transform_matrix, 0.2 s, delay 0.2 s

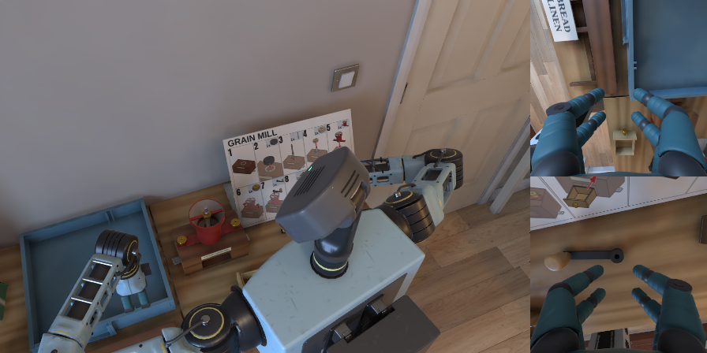R 354 -261 62, 0 0 -100, -40 -92 0, 38, tips 19 -27 131, 19 27 131, -19 27 131, -19 -27 131. L 350 303 210, 0 0 -100, 96 -28 0, 36, tips 19 27 131, 19 -26 131, -19 -26 131, -19 26 131. Base. Camera -231 340 1274, 52 -36 -77, -55 -83 2
right matrix: 0.918 -0.397 -0.002 0.354 -0.397 -0.918 -0.003 -0.261 0.000 0.003 -1.000 0.062; gripper: 0.038; thumb: 0.019 -0.027 0.131; index: 0.019 0.027 0.131; middle: -0.019 0.027 0.131; ring: -0.019 -0.027 0.131
left matrix: 0.282 0.959 0.000 0.350 0.959 -0.282 0.002 0.303 0.002 -0.001 -1.000 0.210; gripper: 0.036; thumb: 0.019 0.027 0.131; index: 0.019 -0.026 0.131; middle: -0.019 -0.026 0.131; ring: -0.019 0.026 0.131
base: 0.000 0.000 0.000

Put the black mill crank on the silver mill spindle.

right matrix: 0.921 -0.389 -0.002 0.359 -0.389 -0.921 -0.003 -0.260 -0.001 0.004 -1.000 0.050; gripper: 0.037; thumb: 0.019 -0.026 0.131; index: 0.019 0.026 0.131; middle: -0.019 0.026 0.131; ring: -0.019 -0.026 0.131
left gripper: 0.037; thumb: 0.019 0.026 0.131; index: 0.019 -0.026 0.132; middle: -0.019 -0.027 0.131
